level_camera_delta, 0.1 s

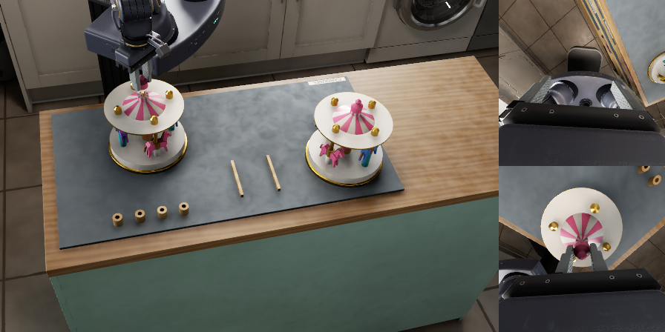R -209 1032 1131, 0 100 0, -57 0 -82, 29. L 70 853 1595, 0 100 0, -43 0 -90, 110. Base. Camera 1276, 4 76 64, 100 -6 0

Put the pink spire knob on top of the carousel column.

R500506501500500500472 L500500500 B500500500
